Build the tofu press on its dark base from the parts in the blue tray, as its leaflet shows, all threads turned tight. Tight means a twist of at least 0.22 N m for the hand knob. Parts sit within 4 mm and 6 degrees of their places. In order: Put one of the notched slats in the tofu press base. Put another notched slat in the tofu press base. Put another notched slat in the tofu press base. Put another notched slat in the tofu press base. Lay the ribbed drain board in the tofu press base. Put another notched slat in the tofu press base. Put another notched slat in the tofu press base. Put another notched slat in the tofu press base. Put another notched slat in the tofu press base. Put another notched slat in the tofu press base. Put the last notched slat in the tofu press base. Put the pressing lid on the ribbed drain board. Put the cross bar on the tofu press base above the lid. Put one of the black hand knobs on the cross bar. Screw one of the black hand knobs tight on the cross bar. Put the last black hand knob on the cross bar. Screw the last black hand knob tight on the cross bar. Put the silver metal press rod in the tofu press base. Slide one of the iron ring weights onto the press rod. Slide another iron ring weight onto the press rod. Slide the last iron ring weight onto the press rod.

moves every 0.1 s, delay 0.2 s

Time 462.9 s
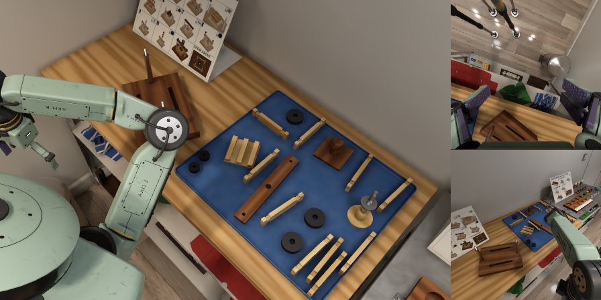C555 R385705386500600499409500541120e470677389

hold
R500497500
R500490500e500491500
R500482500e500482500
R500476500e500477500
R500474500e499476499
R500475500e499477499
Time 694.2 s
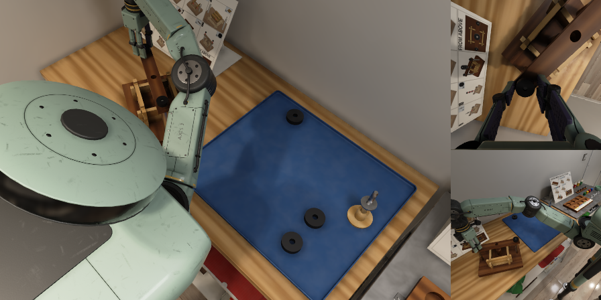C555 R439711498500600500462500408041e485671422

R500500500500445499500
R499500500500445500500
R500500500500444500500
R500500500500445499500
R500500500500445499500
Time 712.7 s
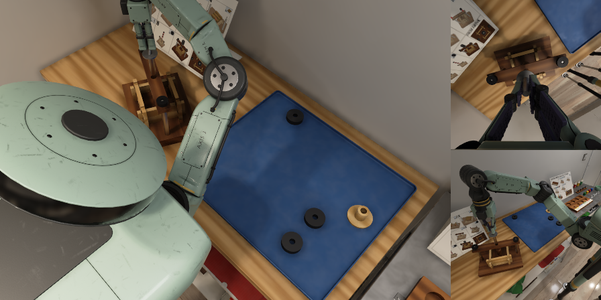C555 R449683470500600500507500400012e504658407

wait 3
R500502500
R500504500
R500505500
R500505500
R500505500
R500505500
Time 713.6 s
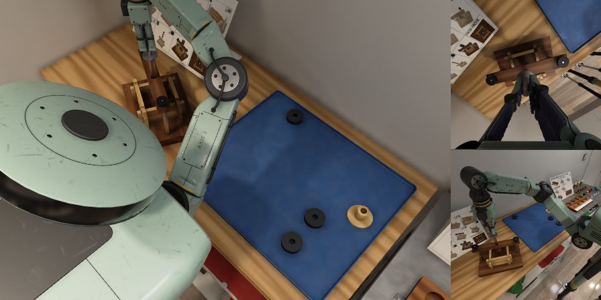C555 R449684470500600500507500400012e504658407

R500505500
R500504500
R500502500
hold
hold
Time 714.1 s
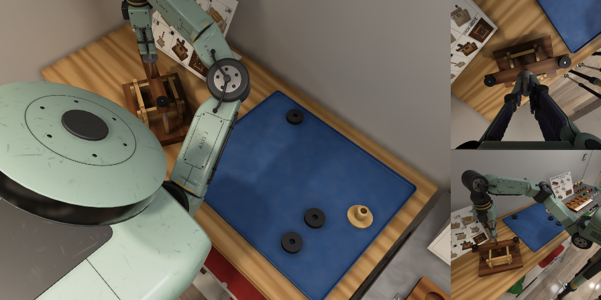C555 R449687470500600500507500400012e505659408

R500510500
R500520500
R501523500500500501500
R500519500
R500514500
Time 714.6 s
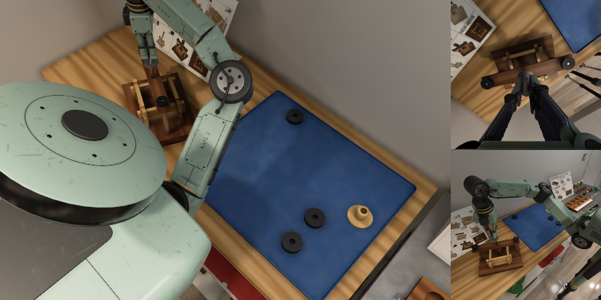C555 R449693470500600500507500400012e507661408

R500511500
R500506501
R500503500
hold
hold
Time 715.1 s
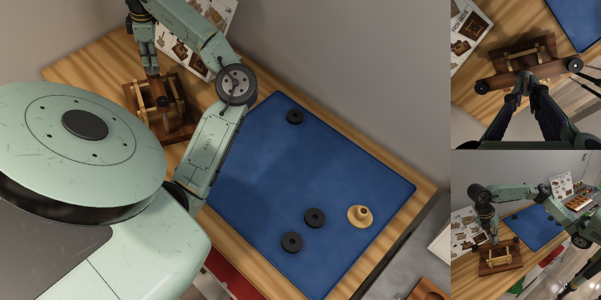C555 R449699470499600500507500400012e510664408

hold
R500500500500500500540
R500500500500500500540
R500500500500500500540
R500500500500500500540
R500500500500500500540
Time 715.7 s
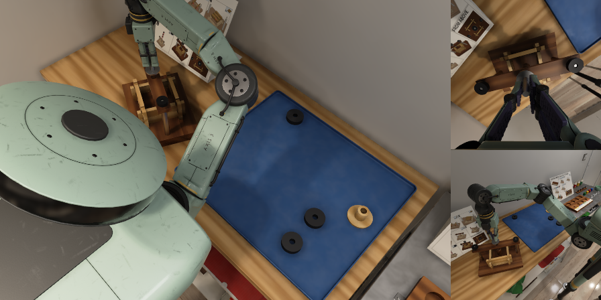C555 R449699470500600500507500400016e510664408

R500500500500500500540
R500500500500500500533
hold
hold
hold
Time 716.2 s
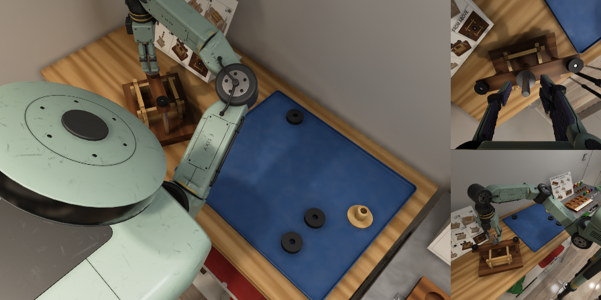C555 R449699470500600500507500400053e510664408

hold
hold
R502492498
R505477496
R511466490
